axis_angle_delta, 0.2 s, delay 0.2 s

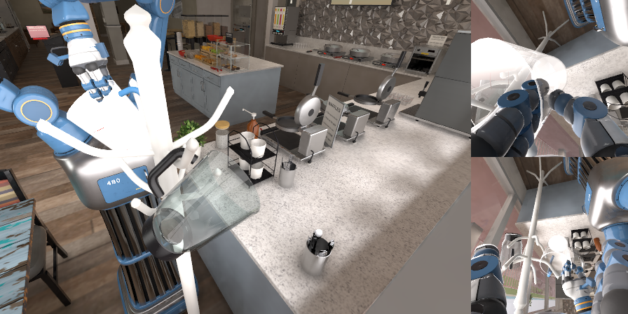R 359 -293 1651, 12 48 -87, -97 26 0, 115, tips 0 -72 116, 15 70 117, -15 70 117. L 337 13 1566, 23 12 -97, -88 45 -15, 0, tips 0 10 114, 15 -10 120, -15 -10 119. Camera 991 -26 1749, -68 47 -56, 56 83 2

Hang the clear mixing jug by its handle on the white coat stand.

right position: 0.0 0.0 0.0
left position: 0.3 1.1 -2.9; rotation: 0.46 -0.61 -0.65 10.2; thumb: 0.0 -1.7 -1.4; index: 0.6 2.3 -1.6; middle: -0.4 2.2 -1.6
